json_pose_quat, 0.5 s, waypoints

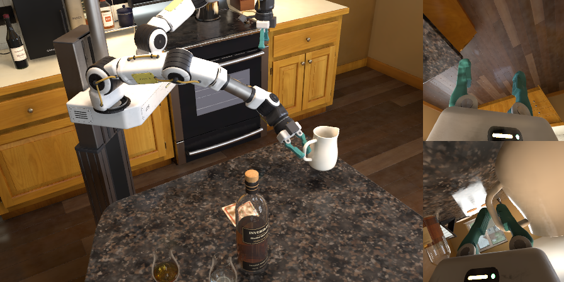R 719 -167 122, 69 -43 -58, 64 74 21, 11. L 496 291 307, 0 0 -100, 0 100 0, 72. Camera 810 -1297 890, -28 79 -54, 95 30 -5
{"right": {"position": [0.719, -0.167, 0.122], "rotation": [0.455, 0.353, 0.815, -0.067], "gripper": 0.011}, "left": {"position": [0.496, 0.291, 0.307], "rotation": [0.001, 0.000, -1.000, 0.001], "gripper": 0.072}}

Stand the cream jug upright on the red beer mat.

{"right": {"position": [0.578, -0.300, 0.137], "rotation": [0.395, 0.460, 0.778, -0.167], "gripper": 0.000}, "left": {"position": [0.495, 0.290, 0.307], "rotation": [0.000, 0.000, -1.000, 0.000]}}
